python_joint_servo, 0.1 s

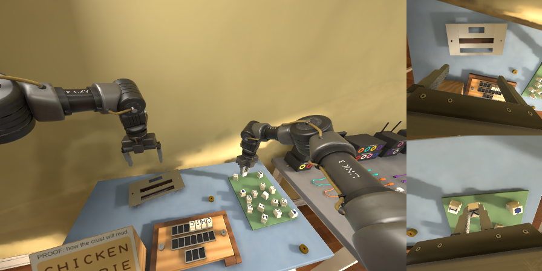R joints 94 27 -125 62 -61 18 -61, 635 -355 56, 0 0 -100, 17 -99 0, 21. L joints 116 10 -117 77 -75 29 155, 598 139 263, 0 0 -100, 0 -100 0, 110. Torso joints 801. Base. Camera 139 -17 658, 83 -16 -54, -19 -98 0
right.servo_j([1.646, 0.477, -2.188, 1.084, -1.071, 0.318, -1.068])
right.gripper.move(0.021)
left.servo_j([2.020, 0.181, -2.034, 1.347, -1.305, 0.513, 2.701])
left.gripper.move(0.110)
torso.move(0.801)
base.move(0.000, 0.000, 0.000)

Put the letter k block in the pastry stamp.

right.servo_j([1.710, 0.503, -2.137, 1.192, -1.144, 0.291, -0.952])
right.gripper.move(0.000)
